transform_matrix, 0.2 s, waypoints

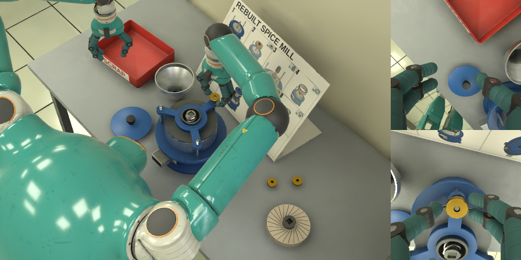R 517 -4 172, -1 0 -100, -6 -100 0, 33, tips 0 -26 145, 12 24 147, -12 24 146. L 441 318 203, 0 1 -100, 66 -75 -1, 48, tips 0 33 146, 12 -32 146, -12 -32 146. Base. Camera -293 -529 1382, 46 34 -82, 60 -80 1
right matrix: 0.998 -0.062 -0.006 0.517 -0.062 -0.998 0.001 -0.004 -0.007 -0.001 -1.000 0.172; gripper: 0.033; thumb: 0.000 -0.026 0.145; index: 0.012 0.024 0.147; middle: -0.012 0.024 0.146
left matrix: 0.755 0.656 0.000 0.441 0.656 -0.755 0.010 0.318 0.007 -0.007 -1.000 0.203; gripper: 0.048; thumb: 0.000 0.033 0.146; index: 0.012 -0.032 0.146; middle: -0.012 -0.032 0.146
base: 0.000 0.000 0.000

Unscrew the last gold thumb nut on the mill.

right matrix: 0.998 -0.063 -0.007 0.517 -0.063 -0.998 0.001 -0.004 -0.007 -0.001 -1.000 0.172; gripper: 0.032; thumb: 0.000 -0.024 0.145; index: 0.012 0.022 0.147; middle: -0.012 0.022 0.146
left matrix: 0.755 0.656 0.001 0.441 0.656 -0.755 0.009 0.318 0.007 -0.007 -1.000 0.203; gripper: 0.049; thumb: 0.000 0.034 0.146; index: 0.012 -0.032 0.147
